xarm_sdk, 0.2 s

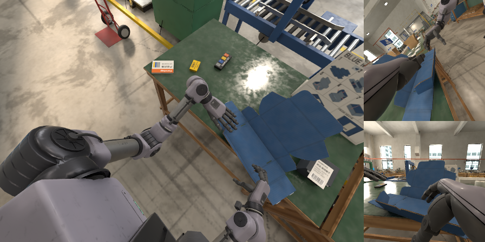R 432 -154 912, 43 59 -69, 90 -19 40, 93, tips 15 -25 117, 24 83 125, 5 84 125, -14 80 122, -35 80 111. L 500 117 928, 8 -24 -97, -12 96 -25, 30, tips 55 -104 74, 30 -144 97, 5 -153 102, -20 -145 97, -44 -119 89. Base. Camera 198 41 1597, 25 27 -93, 73 -68 0
right.set_servo_cartesian([431.8, -153.8, 912.2, 149.9, -37.3, 97.5])
right.set_gripper_position(821)
right.move_thumb(14.8, -24.6, 117.0)
right.move_index(23.7, 82.5, 125.5)
right.move_middle(5.0, 83.6, 125.5)
right.move_ring(-13.7, 79.7, 121.7)
right.move_little(-34.9, 79.8, 110.8)
left.set_servo_cartesian([500.0, 117.5, 928.2, -165.8, 2.8, -172.3])
left.set_gripper_position(262)
left.move_thumb(55.4, -103.8, 74.4)
left.move_index(30.3, -143.5, 96.9)
left.move_middle(5.0, -153.2, 102.2)
left.move_ring(-20.1, -144.8, 97.3)
left.move_little(-43.7, -119.4, 88.8)
base.move(0.0, 0.0, 0.0)

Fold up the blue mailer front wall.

right.set_servo_cartesian([440.5, -152.6, 894.9, 146.6, -37.8, 96.7])
right.set_gripper_position(738)
right.move_thumb(14.9, -25.6, 116.3)
right.move_index(22.7, 72.4, 125.5)
right.move_middle(5.0, 73.0, 125.5)
right.move_ring(-13.7, 74.9, 121.7)
right.move_little(-33.8, 75.4, 109.3)
left.set_servo_cartesian([500.6, 117.3, 928.1, -165.8, 2.9, -172.3])
left.move_thumb(55.9, -103.4, 74.4)
left.move_index(30.4, -143.5, 97.0)
left.move_middle(5.0, -153.3, 102.1)
left.move_ring(-20.1, -144.5, 97.6)
left.move_little(-44.3, -122.0, 85.5)
base.move(0.1, 0.0, 0.0)
